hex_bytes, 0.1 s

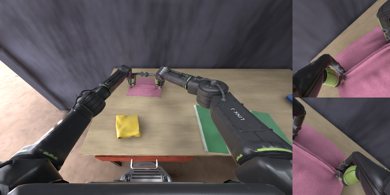R 92 540 603, 0 100 1, 7 -1 100, 2, tips 16 34 124, 22 51 126, 2 50 126, -13 47 122, -27 49 109. L -103 540 618, 0 100 0, -9 0 -100, 1, tips 15 -35 125, 20 -52 126, 7 -51 126, -13 -47 122, -28 -49 109. Base. Head 0 49. Camera 1358, 0 75 66, 100 0 0

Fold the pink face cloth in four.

8008047D1800800800FFF8008008008008008008008008008008008008008008007FB8007D5800800800FFF800800800800800800800800800800800800800800800800800800800800
